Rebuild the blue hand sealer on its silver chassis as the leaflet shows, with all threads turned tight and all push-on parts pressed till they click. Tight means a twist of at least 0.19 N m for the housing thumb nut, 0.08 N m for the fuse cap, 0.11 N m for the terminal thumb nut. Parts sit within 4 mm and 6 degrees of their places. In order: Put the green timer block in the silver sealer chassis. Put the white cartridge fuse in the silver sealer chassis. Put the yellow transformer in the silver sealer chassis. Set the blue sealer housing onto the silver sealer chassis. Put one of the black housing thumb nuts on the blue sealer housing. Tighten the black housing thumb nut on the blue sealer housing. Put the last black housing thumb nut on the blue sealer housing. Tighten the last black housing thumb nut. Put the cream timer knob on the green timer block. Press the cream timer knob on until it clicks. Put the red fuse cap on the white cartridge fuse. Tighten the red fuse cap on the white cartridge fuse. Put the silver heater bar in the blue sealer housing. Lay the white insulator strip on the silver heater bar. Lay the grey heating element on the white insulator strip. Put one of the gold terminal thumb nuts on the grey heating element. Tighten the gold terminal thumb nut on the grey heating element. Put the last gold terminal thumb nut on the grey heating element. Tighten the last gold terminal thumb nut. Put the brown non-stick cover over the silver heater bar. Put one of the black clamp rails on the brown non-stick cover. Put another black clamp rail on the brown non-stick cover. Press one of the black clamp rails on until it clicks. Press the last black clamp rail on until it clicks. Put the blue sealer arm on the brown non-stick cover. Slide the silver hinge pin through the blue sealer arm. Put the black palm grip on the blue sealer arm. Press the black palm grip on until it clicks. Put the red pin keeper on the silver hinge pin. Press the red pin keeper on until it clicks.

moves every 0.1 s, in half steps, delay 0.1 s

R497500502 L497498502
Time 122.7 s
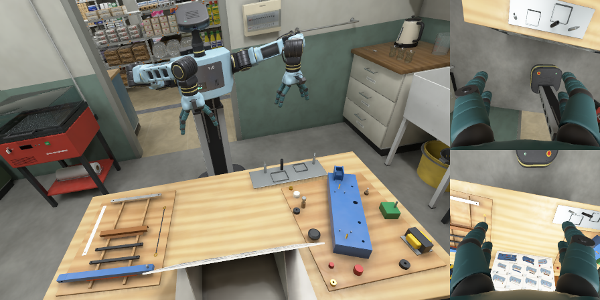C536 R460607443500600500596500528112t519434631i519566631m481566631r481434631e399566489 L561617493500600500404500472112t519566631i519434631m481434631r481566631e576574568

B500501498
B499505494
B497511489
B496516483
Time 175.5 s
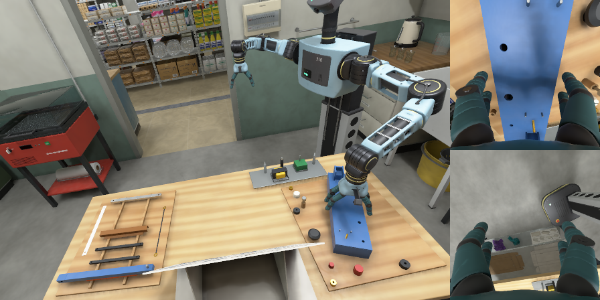C536 R508630592501600500599499489112t519434631i519566631m481566631r481434631e549590656 L587674384500600500403500526112t518566631i519434631m481434631r481566631e649595423

L501516502
hold
hold
L501500502
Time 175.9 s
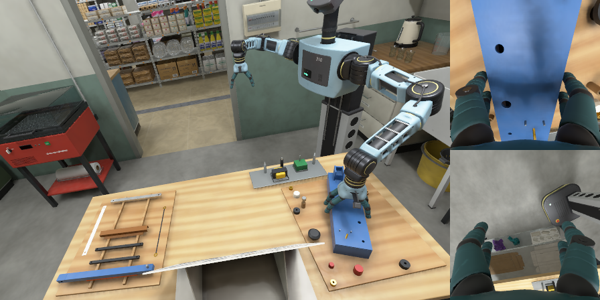C536 R508630592501600500599499489112t519434631i519566631m481566631r481434631e549590656 L587677384500600500403500526112t518566631i519434631m481434631r481566631e648596422

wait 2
Lt500488500i500512500m500512500r500488500
L501498502500502500500
Lt500489500i500511500m500511500r500489500
Lt500496502i500508503m500508503r500493503
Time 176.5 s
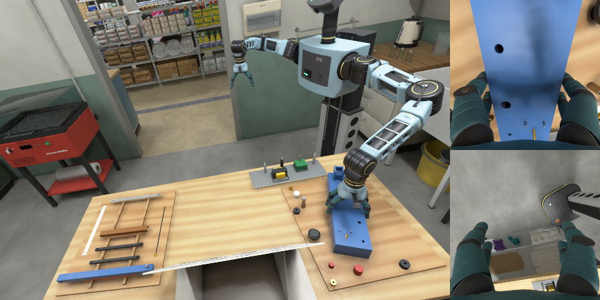C536 R508630592501600500599499489112t519434631i519566631m481566631r481434631e549590656 L587677384500600500404500526102t518558631i519440631m481440631r481559631e648596422

Lt500482503i500529504m500529504r500472504
Lt500468502i500550499m500550499r500451499
Lt500464501i500556496m500555496r500445496
Lt500465500r500446495
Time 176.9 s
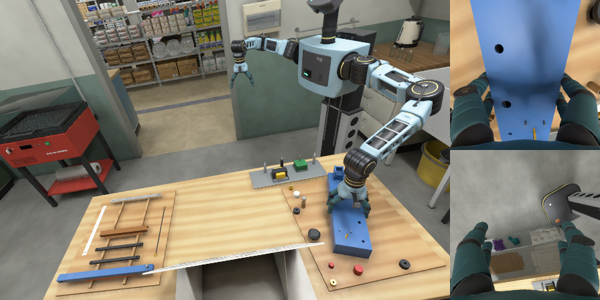C536 R508630592501600500599499489112t519434631i519566631m481566631r481434631e549590656 L587677384500600500404500527097t518556632i519443632m481443632r481557632e648596422

L501498502
L501492502
L501480502498498501500
L499466506498496501500
L494448515498488501500
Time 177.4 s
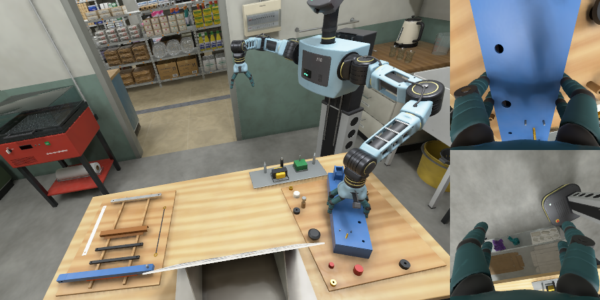C536 R508630592501600500599499489112t519434631i519566631m481566631r481434631e549590656 L587676384500600500404500526096t518556632i519443632m481444632r481556632e648596422

L488436527500478500500
L480424543500466500500
L469420556501454502500
L461418572501442502500
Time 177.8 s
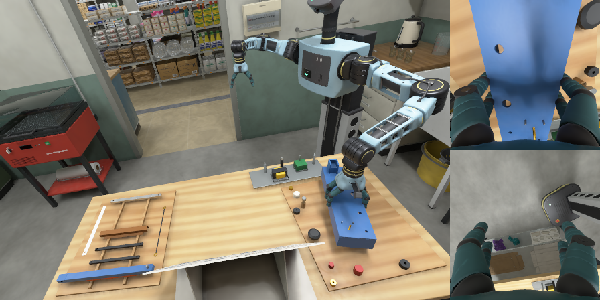C536 R508630592501600500599499489112t519434631i519566631m481566631r481434631e549590656 L585667388500600499401500514096t518556632i519443632m481444632r481556632e651595423

L454420582503432500500
L450428590503424500500
L448438594502422499500
L448450597502420499500
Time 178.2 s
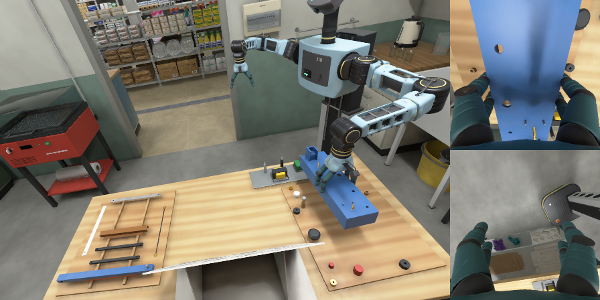C536 R508630592501600500599499489112t519434631i519566631m481566631r481434631e549590656 L578656399499600499402499478096t518556632i519443632m481444632r481556632e652594423

L446462598503418500500
Re499502498 L446476601503416500500e456490491
L444486602503414500500e448488491
L444492602501414502500e441488492
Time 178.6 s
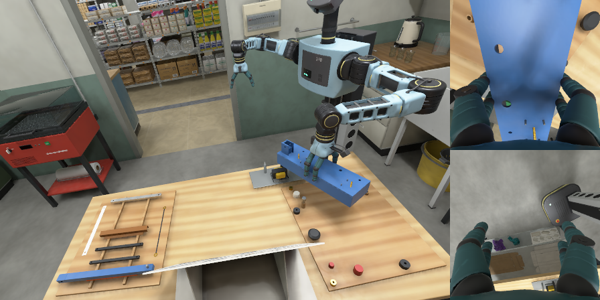C536 R508630592501600500599500489112t519434631i519566631m481566631r481434631e549590656 L569651414500600499422499438096t518556632i519443632m481444632r481556632e647593422

L445498599501416502500e437492493
L446502598501418502500e432490496
L448506597501420502500
L450506593501422502500
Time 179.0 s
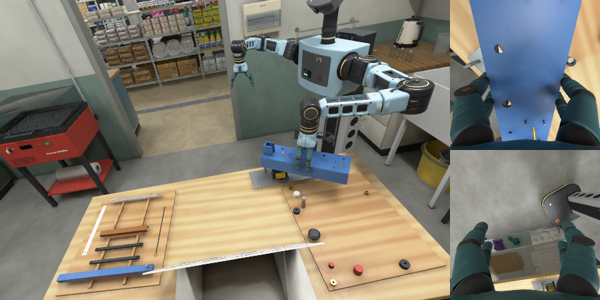C536 R508630592501600500599499489112t519434631i519566631m481566631r481434631e549590656 L560651429501600498458499409096t518556632i519443632m481444632r481556632e637591421

L454508588501426502500
L459508579502436503500
L467506565502446503500
L476504551502460503500
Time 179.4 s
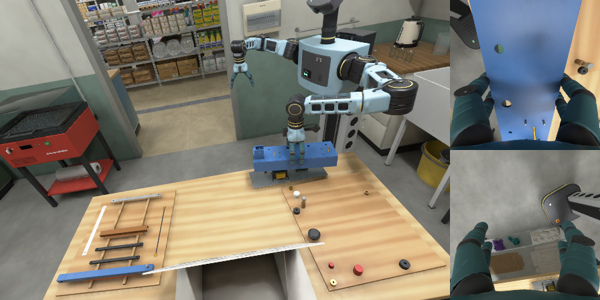C536 R508630592501600500599499489112t519434631i519566631m481566631r481434631e549590656 L553653442501600499496499400096t518556632i519443632m481444632r481556632e627591421

L484500535501472502500
L491498522501484502500
hold
hold
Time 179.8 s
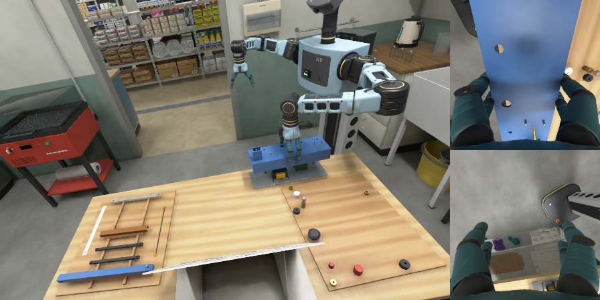C536 R508630592501600500599499489112t519434631i519566631m481566631r481434631e549590656 L550654448501600499512499401096t518556632i519443632m481444632r481556632e621591422

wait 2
L503500500
L503504500500500503500
L503514500
L503520500499500506500
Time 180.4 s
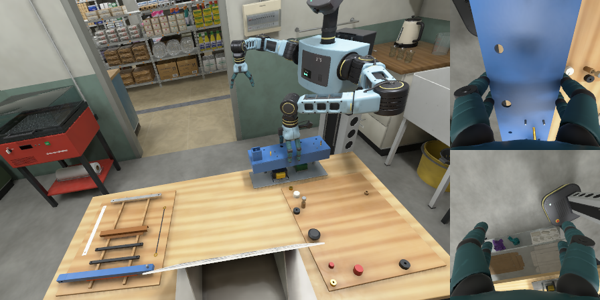C536 R508630592501600500599499489112t519434631i519566631m481566631r481434631e549590656 L550655448501600500512500401096t518556632i519443632m481444632r481556632e621591422

L503528500
L504530499499502506500
L504532499
L503530500
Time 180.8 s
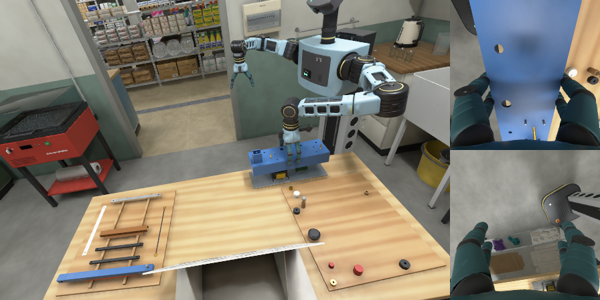C536 R508630592501600500599499489112t519434631i519566631m481566631r481434631e549590656 L550659448499600500512500401096t518556632i519443632m481444632r481556632e621592421

L503528500
L501524502500500503500
L503522500
L504522502
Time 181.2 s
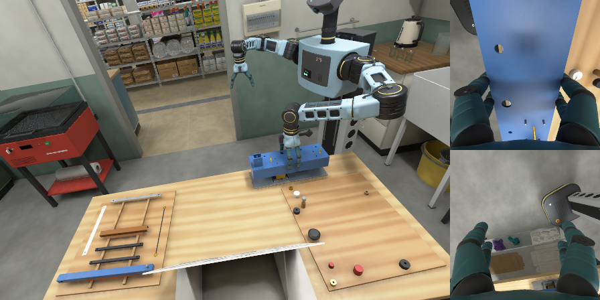C536 R508630592501600500599499489112t519434631i519566631m481566631r481434631e549590656 L550665447498600500511500401096t518556632i519443632m481444632r481556632e621594422

L504520502
L503520500
L501520502
L501520502
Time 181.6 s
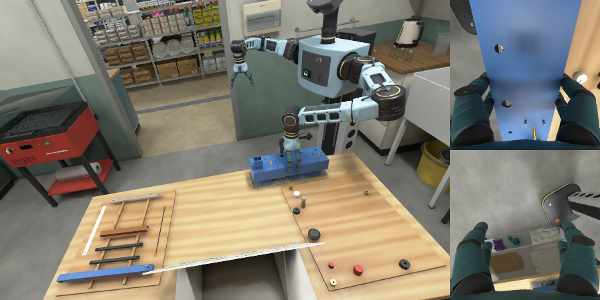C536 R508630592501600500599499489112t519434631i519566631m481566631r481434631e549590656 L550669448498600500511500401096t518556632i519443632m481444632r481556632e621596422

L501520502
L503520500e490504503
L503520500e490502503
L503518500
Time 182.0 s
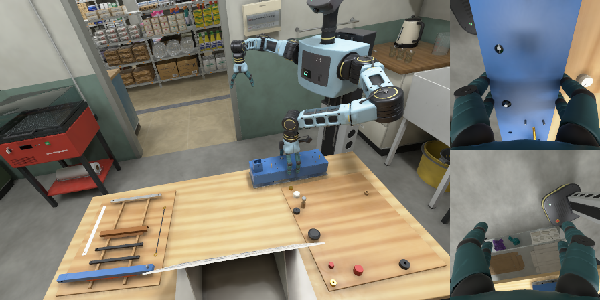C536 R508630592501600500599499489112t519434631i519566631m481566631r481434631e549590656 L550673448498600500512500401096t518556632i519443632m481444632r481556632e620597422

L503514500
L501508502
L503504500
hold
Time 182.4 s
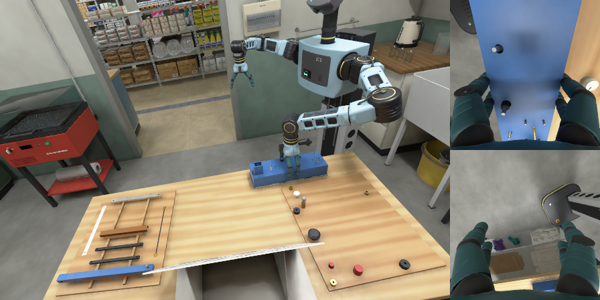C536 R508630592501600500599499489112t519434631i519566631m481566631r481434631e549590656 L550676447498600500512500401096t518556632i519443632m481444632r481556632e619597422

hold
L503502500500500500500t500473502i500541500m500540500r500460500
Lt500491501i500514502m500514502r500486502
Lt500501500i500499500m500499500r500501500
L503500500t500503500i500497500m500497500r500503500
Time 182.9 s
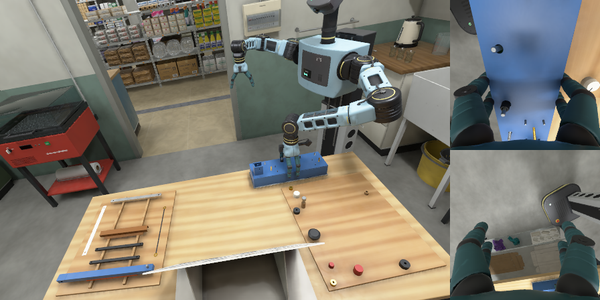C536 R508630592501600500599499489112t519434631i519566631m481566631r481434631e549590656 L550676448498600500512500401098t518556632i519443632m481443632r481557632e619597422

L503496500t500503501i500497501m500497501r500503501
L503492500
L503478500
L503466500
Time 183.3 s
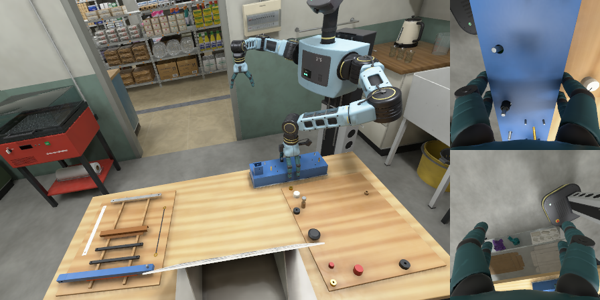C536 R508631593501600500599499489112t519434631i519566631m481566631r481434631e549590656 L550676448498600500511500401106t518561632i519438632m481439632r481561632e619597422

L501450502t500501500i500501500m500501500r500499500
L501442502t500502499i500500499m500499499r500501499
L501444502t500502499i500499499r500502499
L503456500t500502499i500498499m500498499
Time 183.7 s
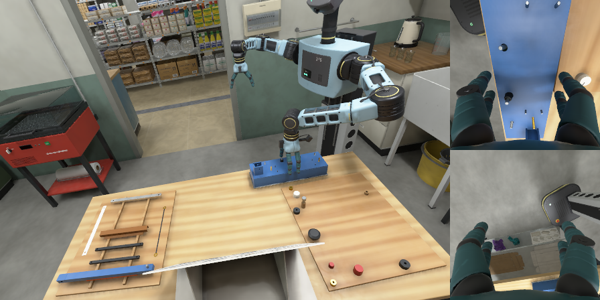C536 R508630592501600500599499489112t519434631i519566631m481566631r481434631e549590656 L550670448498600500511500401106t518561632i519439632m481439633r481561633e621595422

L502472499m500498499r500502499
hold
hold
hold
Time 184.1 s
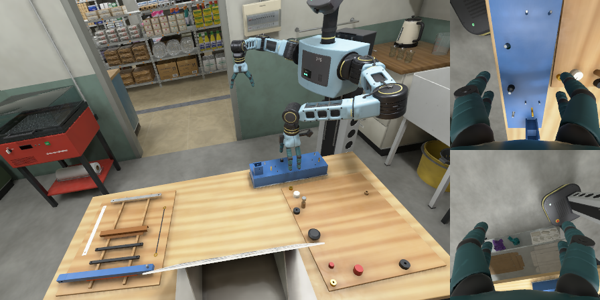C536 R508630592501600500599499489112t519434631i519566631m481566631r481434631e549590656 L550664448498600500512500401110t518563631i519437632m481437631r481563632e622594421

L501498502
hold
L502498499t500494500i500505500m500506500r500495500
L500496490t500488500i500511500m500512500r500488500
L498492477500502500500t500488500m500511500
L495488456500506500500t500489500i500510500m500511500r500489500
